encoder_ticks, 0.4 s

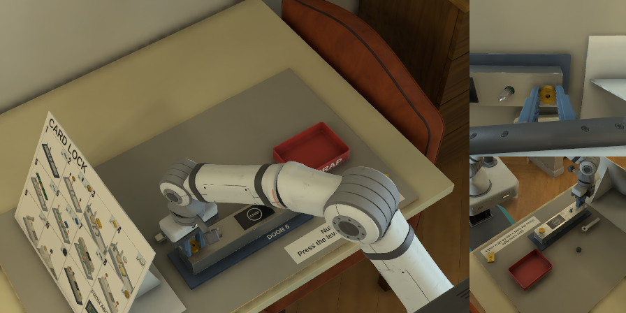R joints -35 31 89 0 60 -158, 532 326 872, 0 -1 -100, -22 98 -1, 23. Torso joints 353. Camera -289 591 2261, 56 -25 -79, -45 -89 -3
1652,2397,3065,2044,2736,256,23,353

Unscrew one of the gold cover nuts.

1652,2397,3065,2046,2737,361,38,353
